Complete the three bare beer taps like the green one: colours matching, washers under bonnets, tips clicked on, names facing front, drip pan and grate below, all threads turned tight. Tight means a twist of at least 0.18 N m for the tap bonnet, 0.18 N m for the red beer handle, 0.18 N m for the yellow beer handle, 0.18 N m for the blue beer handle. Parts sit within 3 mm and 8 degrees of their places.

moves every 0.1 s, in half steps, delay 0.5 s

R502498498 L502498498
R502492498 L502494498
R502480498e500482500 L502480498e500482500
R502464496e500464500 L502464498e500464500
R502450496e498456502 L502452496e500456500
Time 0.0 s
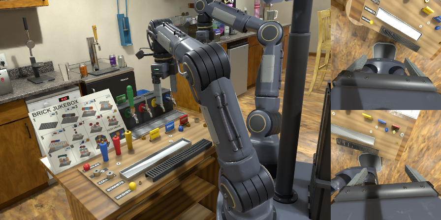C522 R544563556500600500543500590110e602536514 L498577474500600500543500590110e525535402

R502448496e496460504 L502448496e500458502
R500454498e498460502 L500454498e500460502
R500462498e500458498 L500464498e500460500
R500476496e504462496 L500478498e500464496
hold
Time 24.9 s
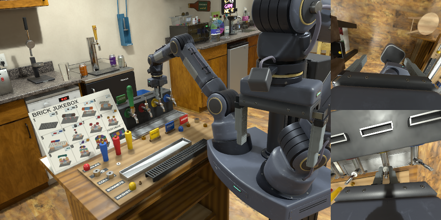C522 R482631624500600500580500560016e519545560 L546562350500600500427500568110e612522388

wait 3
R502498500
hold
hold
R515482485
R530468466
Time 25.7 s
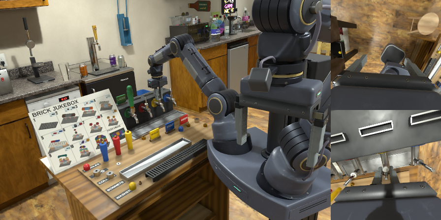C522 R482632624500600500580500560031e518546560 L546562350500600500427500568110e612522388

R551470437
R561486410
R536498390
R497506380
R465512378
R450512387
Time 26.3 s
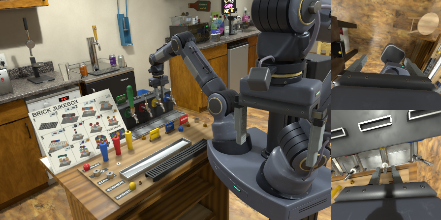C522 R485629621500600500580500560031e521541557 L546562350500600500427500568110e612522388

R438512387
R436512391
R436514391
R434514390
R434512392e470510496
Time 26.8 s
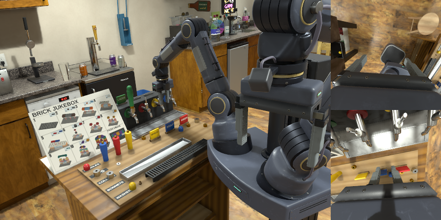C522 R488629589500600501580500560031e533526542 L546562350500600500427500568110e612522388

R434512390e462512496
R436512391
R436512391
R434514390
R436516391
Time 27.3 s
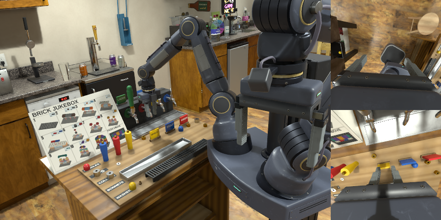C522 R470633559500600500580500560031e528527539 L546562350500600500427500568110e612522388

R438524395
R438534397
R445554407
R456570424
R471568452
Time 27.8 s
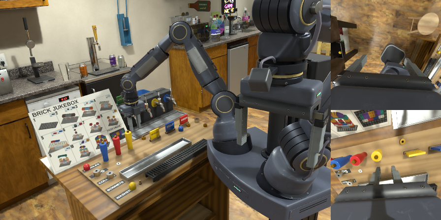C522 R454637532500600500580499560031e516531535 L546562350500600500427500568110e612522388

R487554479
R498528498
hold
hold
hold
